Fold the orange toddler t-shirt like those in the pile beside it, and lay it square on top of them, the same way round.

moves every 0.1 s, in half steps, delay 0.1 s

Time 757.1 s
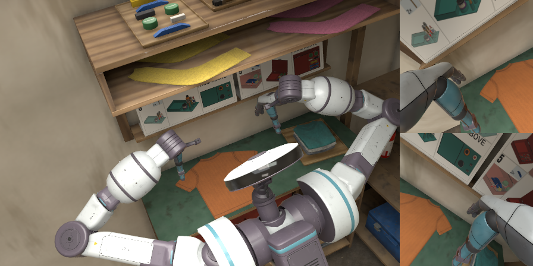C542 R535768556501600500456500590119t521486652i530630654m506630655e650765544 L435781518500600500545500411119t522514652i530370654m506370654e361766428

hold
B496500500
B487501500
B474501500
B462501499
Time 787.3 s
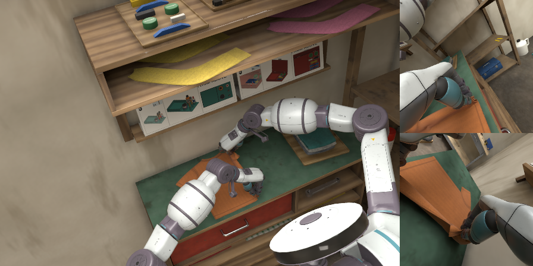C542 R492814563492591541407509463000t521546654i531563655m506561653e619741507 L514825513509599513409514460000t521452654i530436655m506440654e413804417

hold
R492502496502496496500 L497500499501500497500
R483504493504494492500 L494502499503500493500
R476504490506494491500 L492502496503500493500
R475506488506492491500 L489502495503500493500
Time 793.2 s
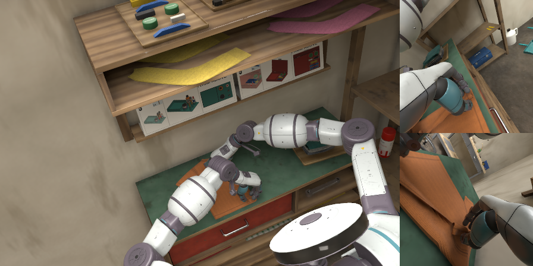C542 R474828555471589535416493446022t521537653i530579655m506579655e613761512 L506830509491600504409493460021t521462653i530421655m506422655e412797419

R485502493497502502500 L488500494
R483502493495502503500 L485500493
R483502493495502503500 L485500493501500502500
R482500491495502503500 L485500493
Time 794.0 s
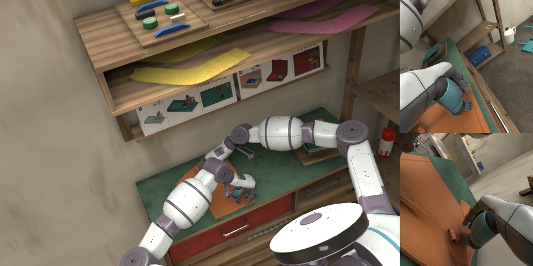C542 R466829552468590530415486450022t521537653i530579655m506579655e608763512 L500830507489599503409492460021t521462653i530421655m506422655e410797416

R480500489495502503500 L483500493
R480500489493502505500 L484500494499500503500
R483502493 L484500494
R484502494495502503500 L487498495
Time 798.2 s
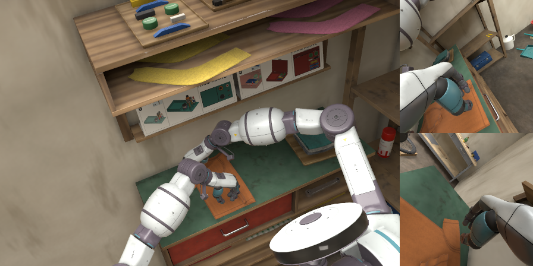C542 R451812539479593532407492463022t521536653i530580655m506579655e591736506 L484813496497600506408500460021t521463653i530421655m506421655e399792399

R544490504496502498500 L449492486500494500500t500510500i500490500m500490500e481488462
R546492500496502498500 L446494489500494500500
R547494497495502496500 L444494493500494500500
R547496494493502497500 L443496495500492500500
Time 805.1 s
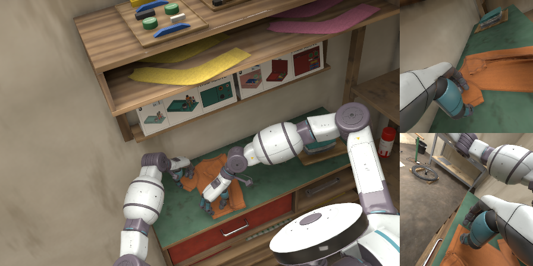C542 R473828494497600502408498460024t521536653i530581655m506580655e604737507 L437827538501600502445502416043t521474653i530410655m506410655e404794408

hold
R507494503499500503500
R515488507500500507500
R521486510498500508500
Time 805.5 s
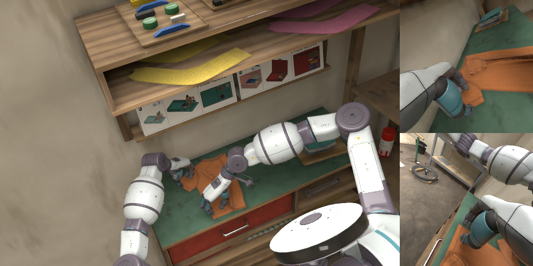C542 R474827494496600502408497460024t521536653i530581655m506580655e605737507 L437827538501600502445502417043t521474653i530410655m506410655e404794408

R526486509497500509500
R527490511496500512500
R531494513495500513500
R535498515493500515500
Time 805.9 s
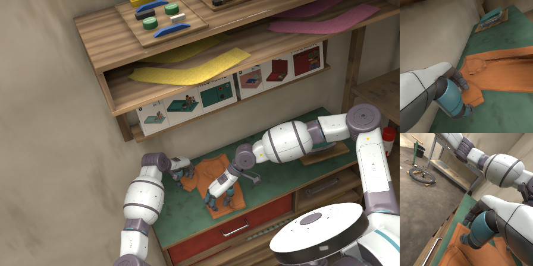C542 R478824496488599501409490460024t521536653i530581655m506580655e616741507 L437827538501600502445502417043t521474653i530410655m506410655e404794408

R539502517494500516500
R544506518494500516500
R544508518493500515500
R535508515493500515500
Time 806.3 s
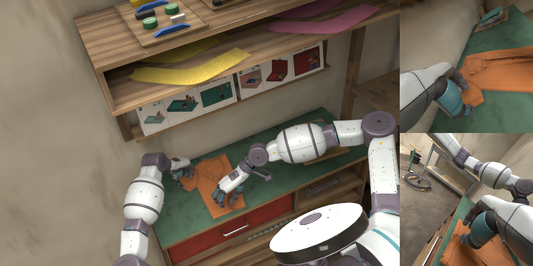C542 R487824500475597496411476461024t521536653i530581655m506580655e634755507 L437827538501600502445502416043t521474653i530410655m506410655e404794408

R524510510494500512500
R516512506496500508500
R509514503498500504500
R505514504
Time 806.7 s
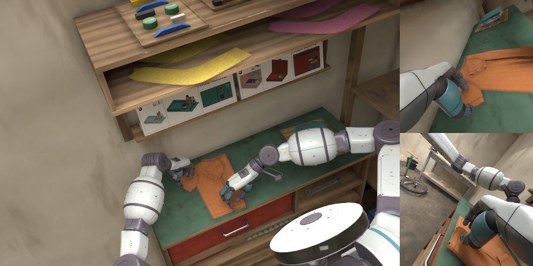C542 R492827501468594492413467462024t521536653i530580655m506580655e641763506 L437827538501600502445502416043t521474653i530410655m506410655e404794408

R504514502498500501500
R503514501
R503514501499500503500 L500500500
R504508502
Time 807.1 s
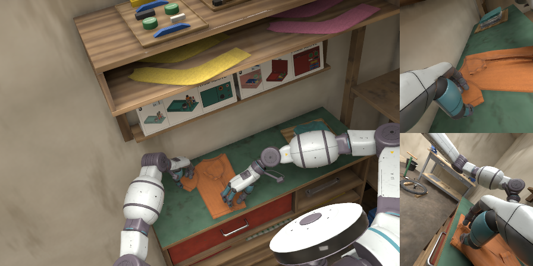C542 R492829502467594491414466463024t521536653i530580655m506580655e641765506 L437827538501600502445502416043t521474653i530410655m506410655e404794408

R508504504
R509502506
R512502506
R513500508
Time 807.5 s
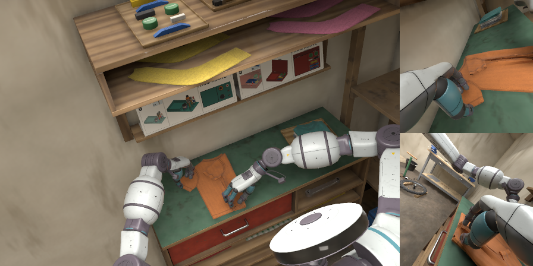C542 R494830503466594491414465462023t522537653i530580655m506580655e643767505 L437827538501600502445502416043t521474653i530410655m506410655e404794408

R515500507
R515500507t499498500
R515500507t499497500
R516500509
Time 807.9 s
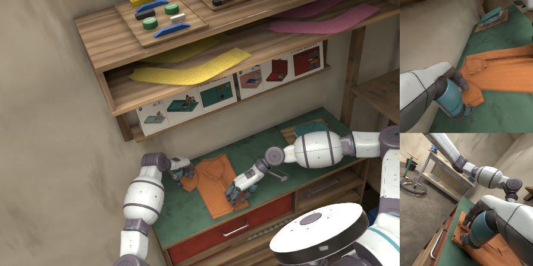C542 R497830504466594491414465463023t522537653i530580655m506580655e646767504 L437827538501600502445502417043t521474653i530410655m506410655e404794408

R517502510
R517502510
R516500509
R513500508
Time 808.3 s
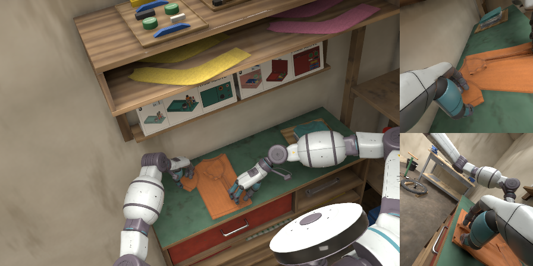C542 R500830506466594491414465463024t521536653i530580655m506580655e649768503 L437827538501600502445502416043t521474653i530410655m506410655e404794408

R513502508t500498501
R513502508
R512500506
R511500505
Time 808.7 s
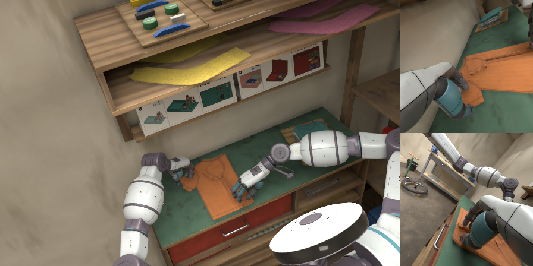C542 R503830507466594491414465462024t521536653i530580655m506580655e651769502 L437827538501600502445502416043t521474653i530410655m506410655e404794408

R508502504
R505502504
hold
Rt501498501
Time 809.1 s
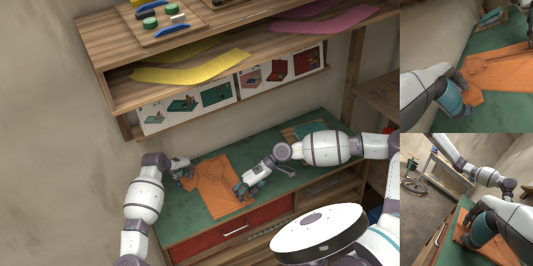C542 R505830508466594491414465462024t521536653i530580655m506580655e652770501 L437827538501600502445502416043t521474653i530410655m506410655e404794408

hold
Rt501497500
R500498500
R501490502 L500502500
R502484503 L501504502
R501480504t500501500 L501504502
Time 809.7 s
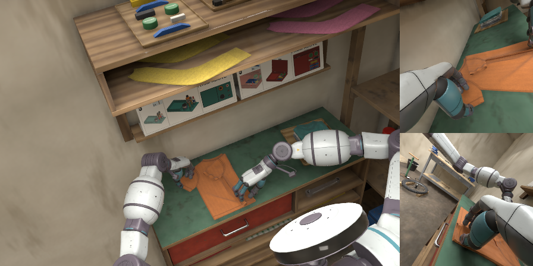C542 R505829509466594491414465462026t522534653i530580655m506580655e652769501 L437827538501600502445502417043t521474653i530410655m506410655e404794408

R497482507 L501504502
R494488512 L500506500
R489494522t499501500 L499508503
R482498537 L499508503
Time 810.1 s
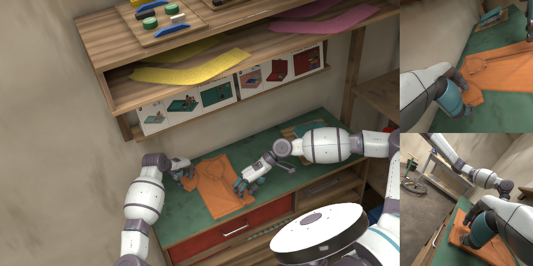C542 R504826510466594491414465463025t522535653i530580655m506580655e652768501 L437828538501600502445502417043t521474653i530410655m506410655e404795408

R473500553 L501508502
R468500563 L501508502
R463500567e444498521 L499506503
R464500568e448500519 L499506503
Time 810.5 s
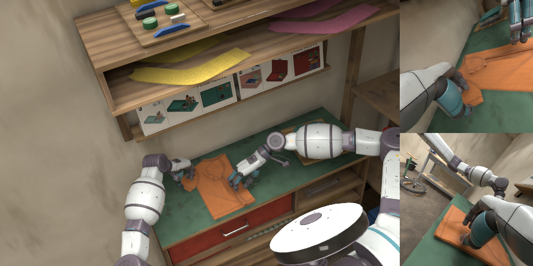C542 R498825522466594491414465462024t521535653i530580655m506580655e642769506 L437830539501600502445502417043t521474653i530410655m506410655e405796409

R469498560 L501506502e499496498
R477500548 L501508502
R482500537 L501504502
R488508525 L500506500
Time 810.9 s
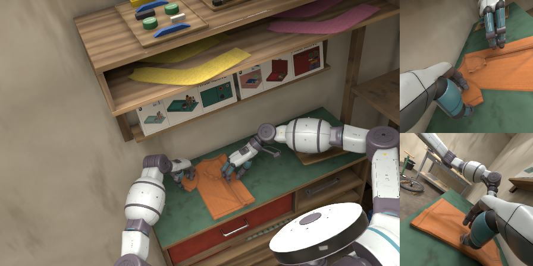C542 R492825534466594490414465462024t521535653i530580655m506580655e634770508 L437831539501600502445502416043t521474653i530410655m506410655e405795409

R491512518 L501504502
R493516515502500499500 L501506502
R494518509
R496518505 L500504500
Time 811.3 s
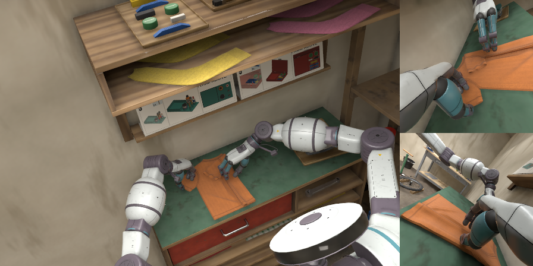C542 R490828538467594491414466462024t521535653i530580655m506580655e629772510 L438832539501600502445502416043t521474653i530410655m506410655e405796409

R499514506 L500504500
Li500499500
hold
Lt501501500m500499500
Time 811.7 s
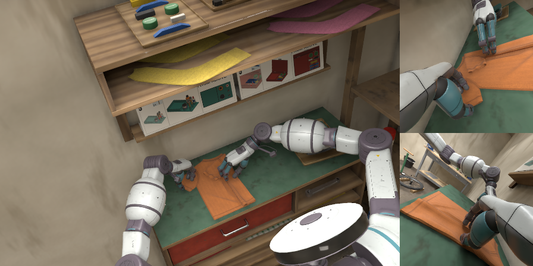C542 R490830539467594491414466462024t521536653i530580655m506580655e629773510 L438832539501600502445502416043t521474653i530410654m506410655e405796409

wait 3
R498504501
hold
Lt501501500
hold
hold
R501502502
R505502504 Lt501501500
R508502504t499498500
R508502504
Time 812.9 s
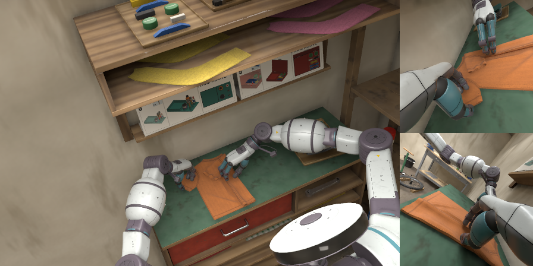C542 R490830540467594491414466462023t522537653i530580655m506580655e629773510 L438832539501600502445502417044t521474653i530410654m506410654e405796409

R508502504
R508502504 Lt500501501i501499501
R508502504
R505500504t500497501
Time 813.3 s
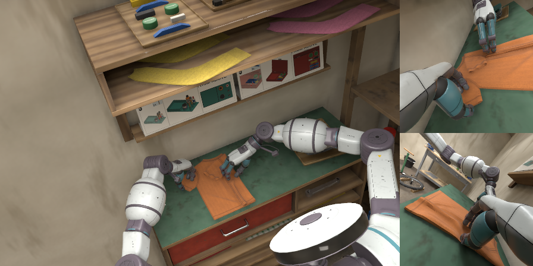C542 R492830540467594491414466462023t521536653i530580655m506580655e631774509 L438832539501600502445502417044t522474653i530410655m506410654e405796409

R502500503 Li500499500
hold
R500502500
Rt500499500
hold
R500496500
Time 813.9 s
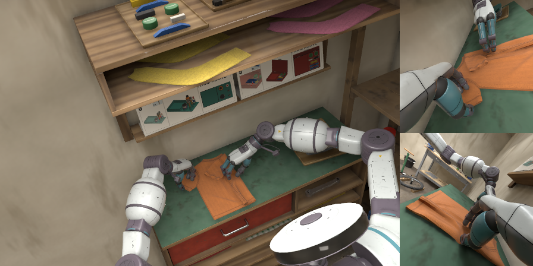C542 R493830541467594491414466462025t521535653i530580655m506580655e631774509 L438832539501600502445502416044t522474654i530410655m506410654e405796409

R501488497
R501482497t501500500 Lt500502499i499499499
R501482494t501501500
R504486492
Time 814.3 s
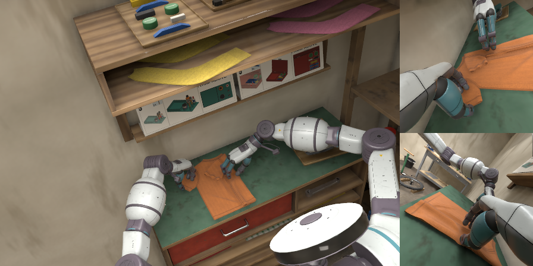C542 R493827540467594491414466462026t521534653i530580655m506580655e632773509 L438832539501600502445502416045t521474653i530410654m506410654e405796409

R505492489 Lt500501500
R507494483t500501500 Lt500498500i500501500m500501500
R511496473499500498500 Lt500492500i500505500m500503500
R514496464501500497500 Lt501486498i500508499m500504499
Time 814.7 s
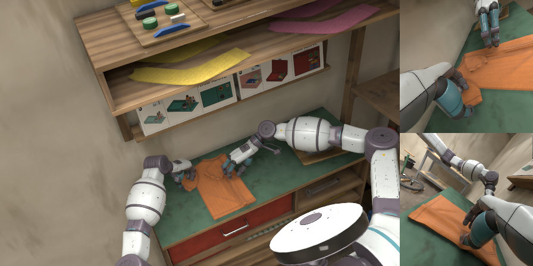C542 R494825537467594491414466462024t522535653i530580655m506580655e634771508 L438832539501600502445502416045t522475653i529409654m506410654e405796409

R517498454 Lt501486498i500508499m500505499
R518498449501500497500 Lt501492498
R520498445501500497500 Lt500500501i500501500m500503500
R519496443501500497500 Lt499503501
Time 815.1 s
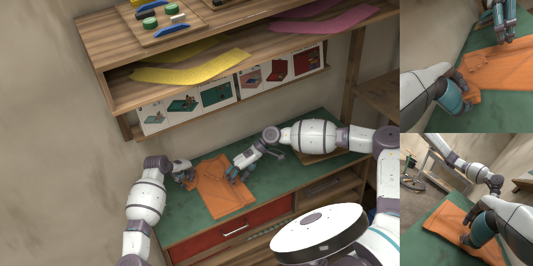C542 R499825525469595492413468462024t522536653i530580655m506580655e642768505 L438833540501600502445502417025t523462651i529417653m506415653e405796409

R517498444501500497500 Lt499505502i500499501m500501501
R514498454501500497500
R510502462
R506504469 Lm500502500
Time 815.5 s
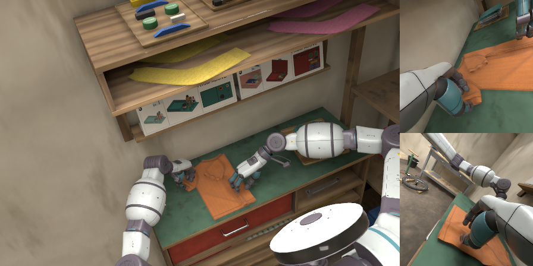C542 R502825515471595493412470462024t522536653i530580655m506580655e647765503 L438832539501600502445502416029t522465653i529416654m506416654e405796409

R503512473
R501518477
R499520481
R496514483e494494502
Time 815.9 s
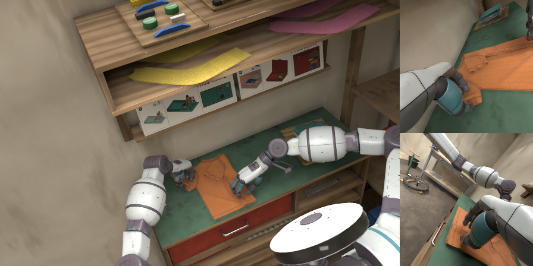C542 R503827510471595493412470462024t522536653i530580655m506580655e649765503 L438832539501600502445502416029t522465653i529416654m506417654e405796409

R489508488e492490503
R483504490e485494506
R480502489e483500507
R479500490e483498507 Lt500502500
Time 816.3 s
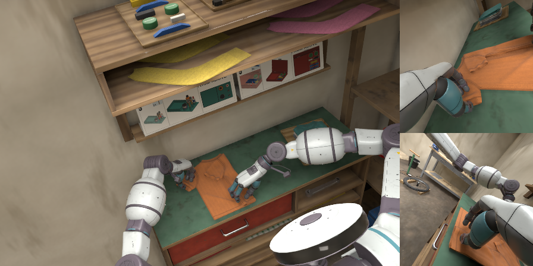C542 R500829507471595493412470462024t522536653i530580655m506580655e647764503 L438832539501600502445502416029t522466653i529416654m506417654e405796409

R479500490
R478500489
R479502490
R479500490
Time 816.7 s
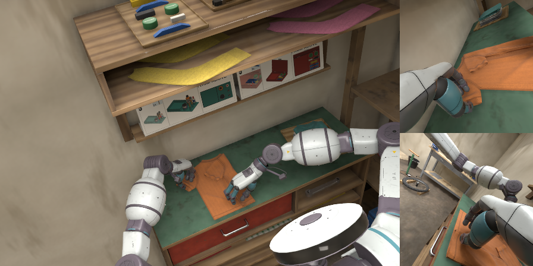C542 R496829505471595493412470462024t522536653i530580655m506580655e643764505 L438832539501600502445502417029t522466653i529416654m506417654e405796409

R480500492
R480500492
R481502494
R485502493
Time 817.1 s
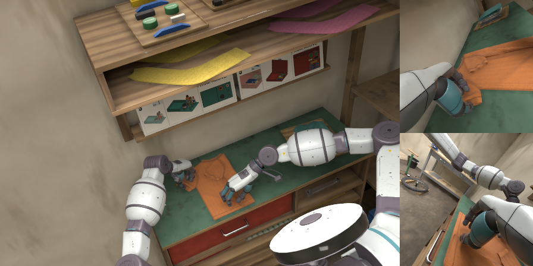C542 R491829503471595493412470462024t522536653i530580655m506580655e638762506 L438832539501600502445502417029t522466653i529416654m506417654e405796409

R493500497
hold
hold
hold
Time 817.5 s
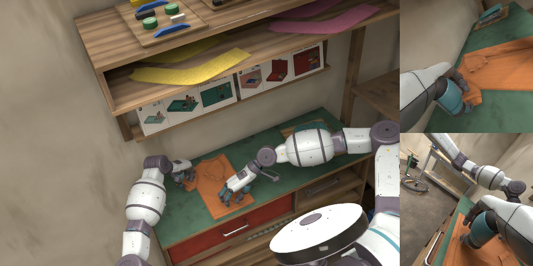C542 R490829502471595493412470462024t522536653i530580655m506580655e637762507 L438832539501600502445502417030t522466653i529416654m506417654e405796409

R493500497501500497500
R489498495504500495500
R485496493504500495500
R482494491503500493500
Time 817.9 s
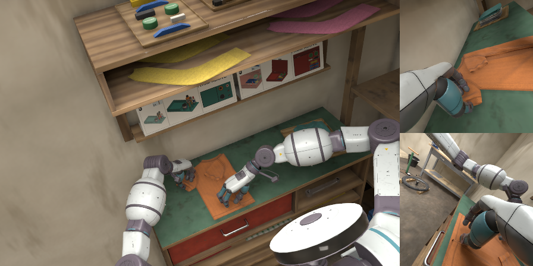C542 R489829502473596494412473462024t522536653i530580655m506580655e635760507 L438832539501600502445502417030t522467653i529416654m506417654e405796409

R479496490503500493500
R476496490504500492500
R472498488505498489500
R471500486504498488500
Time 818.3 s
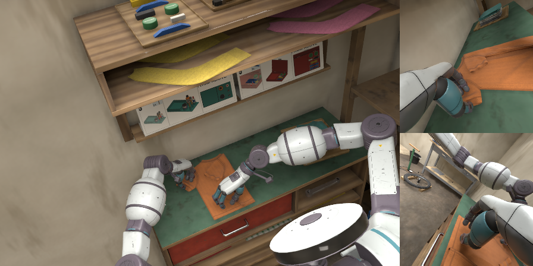C542 R484828500478598497410479461024t522536653i530580655m506580655e629754508 L438832539501600502445502417030t522467653i529416654m506417654e405796409

R468500486504500488500
R467500484505500487500
R464500483505500487500
R467502484504500485500
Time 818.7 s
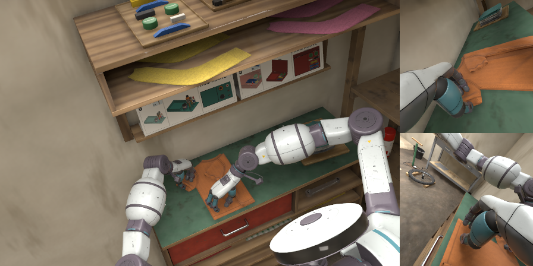C542 R478828497488599500409489460024t522536653i530580655m506580655e617746508 L438832539501600502445502417030t522467653i529416654m506417654e405796409

R470504484504500488500
R474502487503500491500
R484502494
hold
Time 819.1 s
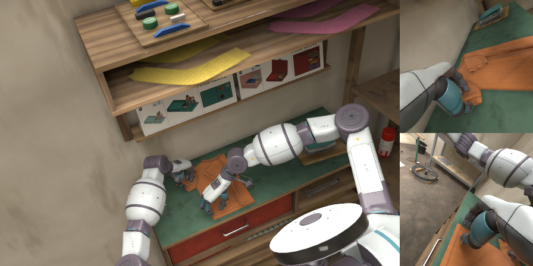C542 R472829494497600502408498460024t522536653i530580655m506580655e604739508 L438832539501600502445502417030t522467653i529416654m506417654e405796409

hold
hold
hold
hold
R499500498
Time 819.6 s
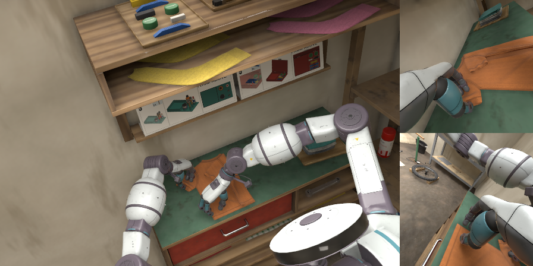C542 R472829494497600502408498460024t522536653i530580655m506580655e603738507 L438832539501600502445502417030t522467653i529416654m506417654e405796409

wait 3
R500502500
R500506500499500498500
R500510500
R500510500499500498500
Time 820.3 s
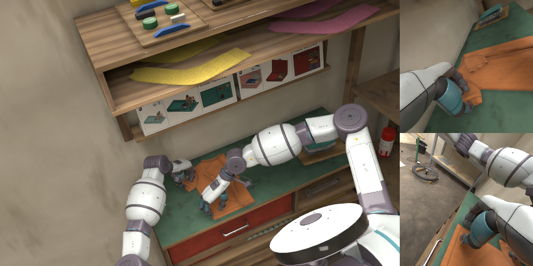C542 R472830494497600502408498460024t522536653i530580655m506580655e603739507 L438832539501600502445502417030t522467653i529416654m506417654e405796409

R502512499499500498500
R502512499499500498500
R502510499499500498500
R500508500499500498500
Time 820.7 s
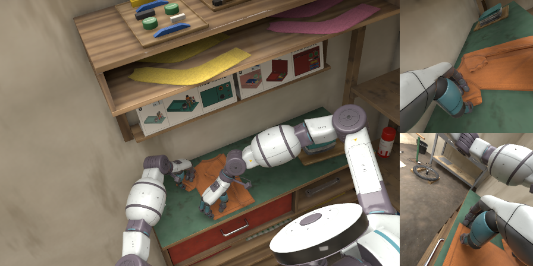C542 R472832493498600501408499460024t522536653i530580655m506580655e602740508 L438832539501600502445502417030t522467653i529416654m506417654e405796409

hold
hold
hold
R503502501t500504500i500496500m500496500 L501502504t500493499i500504499m500502499
R504502502t500505500i500494500m500494500 L502504506t501482495i500512497m500506498
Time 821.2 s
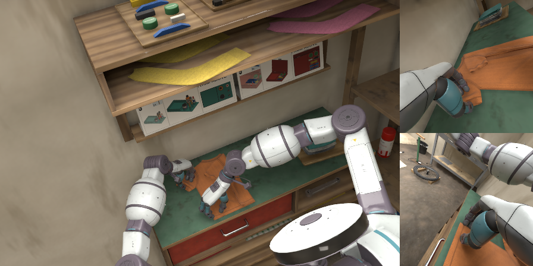C542 R473833493499600501408500460023t521536653i530580655m506580655e602740508 L438832540501600502445502416029t522466653i529417654m506418654e405796409

R505502504t500505500i500494500 L503504505t503470491i500519495m500510497
R505502504t500506500i500494500m500494500 L503502505t503472490i500518494m500510497
R504502502t500505500i500494500m500494500 L503500505t502481493i500513496m500508498
R504502502t500505500i500494500m500494500 L503500505t502484494i500513496m500506499
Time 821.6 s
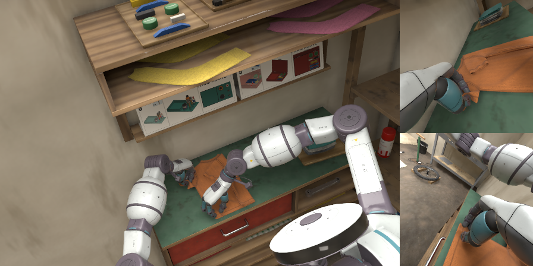C542 R474833494499600501408499460011t521542654i530573655m506573655e603740508 L438833541501600502445502416000t523448648i529428652m506427651e406797410

R506502501t500506499i500493499m500494499 L503500505t502483493i500514495m500505499
R504504502t500506499i500493499m500494499 L505500507t502482492i500516494m501506499
R504502502t500506500i500494500m500494500 L505502507t502481492i500517494
R501502502i500495500m500495500 L502502506t502480492i499518494m500505499
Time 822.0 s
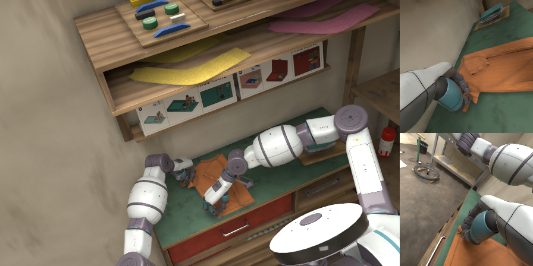C542 R475833494499600501408499460000t521546653i530566655m506566654e604740508 L439833542501600502445502417000t523447649i530428652m506431651e406797411

Rt500505500i500494499m500495500 L501502504m500505498
Ri500496498m500499499 L502502503t502478491i499519493m500506498
Rt502517494i499487495m500495497 Li500520492
Rt503530488i498479491m501490495 Lt503477490m500506498
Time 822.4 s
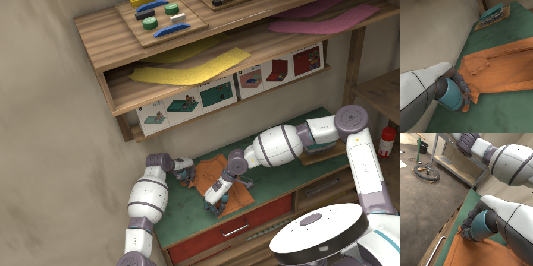C542 R475833494499600501408499460000t521548654i530564655m506563655e604740508 L440832542501600502445502416000t523447650i530428654m506433651e407796412

Rt505539482i498473488m501487494 Li499521492m500506498
Lt502477489
Rt506533484 Lt502476489m501506498
Rm501490494 Lt502475489i498521492
Lm501506498
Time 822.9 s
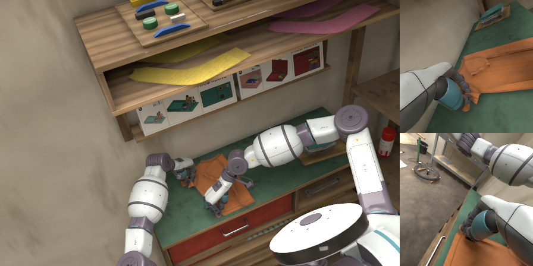C542 R475833494499600501408499460000t518555652i530560654m506560654e604740508 L440832542501600502445502416000t523447650i532429654m506435652e407796412

Li497522491
Lt502474488m500507497
hold
L498504501i500523490
hold
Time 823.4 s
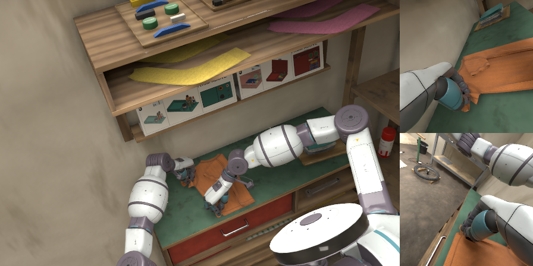C542 R475833494499600501408499460000t518555652i530560654m505560654e604740508 L440832542501600502445502417000t522447651i528429654m506435652e407796412

Lt503473488
R500498500 L501500502501502502500
R501494502 L503494501m501507497
R501490502 L506488501504504502500
